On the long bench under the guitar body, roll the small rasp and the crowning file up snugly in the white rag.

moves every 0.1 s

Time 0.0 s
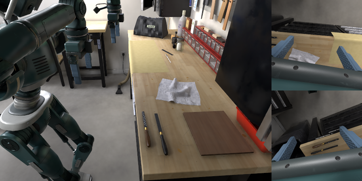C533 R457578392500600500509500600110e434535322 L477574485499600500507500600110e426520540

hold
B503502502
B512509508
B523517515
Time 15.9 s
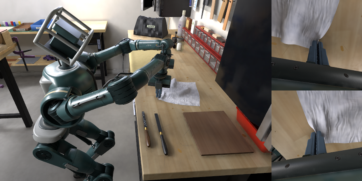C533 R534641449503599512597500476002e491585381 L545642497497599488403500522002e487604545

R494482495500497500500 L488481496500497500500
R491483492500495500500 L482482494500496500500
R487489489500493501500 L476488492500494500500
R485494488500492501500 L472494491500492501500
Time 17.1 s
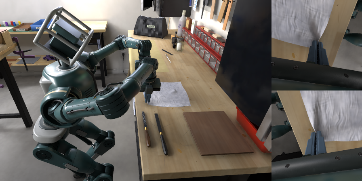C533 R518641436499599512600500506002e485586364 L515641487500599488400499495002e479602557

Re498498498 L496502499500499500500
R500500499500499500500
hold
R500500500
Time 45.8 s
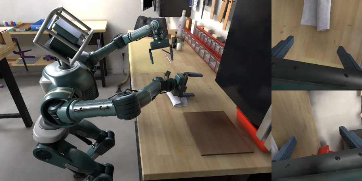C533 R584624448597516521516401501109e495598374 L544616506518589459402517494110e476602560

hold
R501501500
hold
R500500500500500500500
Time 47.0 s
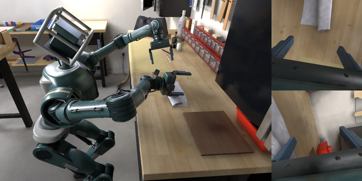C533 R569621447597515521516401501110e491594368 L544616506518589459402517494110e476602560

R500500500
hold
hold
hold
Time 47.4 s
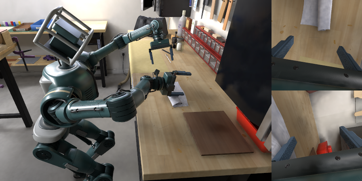C533 R569621447597515521516401501110e492594368 L544616506518589459402517494110e476602560

R500501500
R500503500
R502504500
R507505500
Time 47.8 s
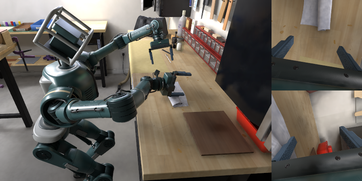C533 R570622447597515521515401501109e492594368 L544616506518589459402517494110e476602560

R513506501
R519506502
R524506502
R525506502
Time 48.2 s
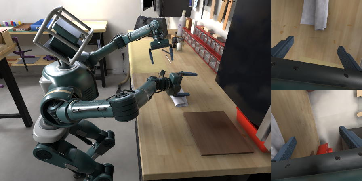C533 R578623448597515520516401501108e494596371 L544616506519589459402518494110e476602561

R525505501
R525505501
R525505501
R525505502
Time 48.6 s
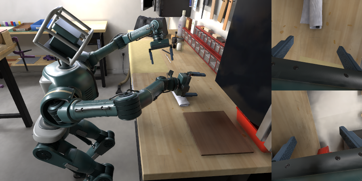C533 R589624448597516520516401501109e496599376 L544616506518589459402517494110e476602561

R523503502
R518504501
R512503500501500499500
R506502501
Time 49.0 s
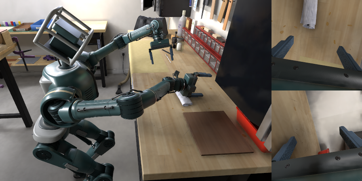C533 R596625449597516520516401501109e498602380 L544616506518589459402517494110e476602560

hold
hold
hold
hold
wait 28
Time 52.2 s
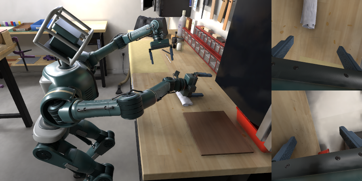C533 R596625449597516520516401501109e498602380 L544616506518589459402517494110e476602560

R497495500
R492489499
R479484498499500499500
R466483497
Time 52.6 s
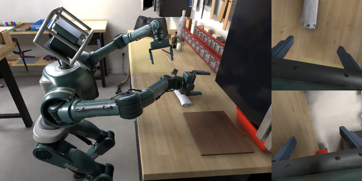C533 R591621449597515521515401501110e497599377 L544616506518589459402517494110e476602560

R456484497e487483480
R452486497e485482480
R451485496e485484481
R452483496e485485483
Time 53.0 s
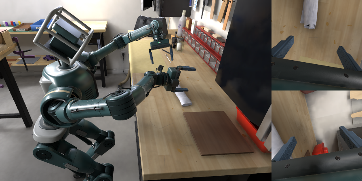C533 R571614447597515521515401501110e491592368 L544616506518589459402517494110e476602560

R452479496e484483486
R454478497e483482488
R463482497e486485492
R474488498
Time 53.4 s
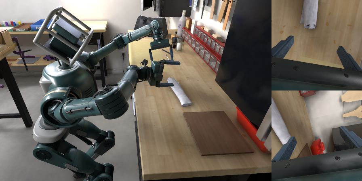C533 R552606446597515521515401501110e484585363 L544616506518589459402517494110e476602560

R487493499
hold
hold
hold
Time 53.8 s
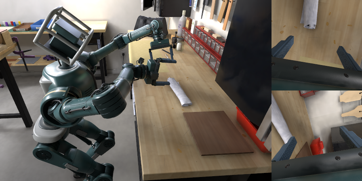C533 R548604446597515521515401501110e483584362 L544616506518589459402517494110e476602560

hold
hold
hold
hold
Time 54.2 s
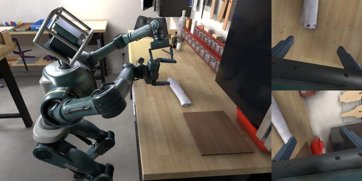C533 R549604446597515521515401501110e483584362 L544616506518589459402517494110e476602560

hold
hold
hold
hold
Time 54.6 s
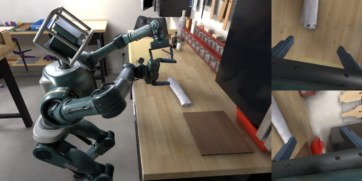C533 R549604446597515521515401501110e483584362 L544616506518589459402517494110e476602560

done
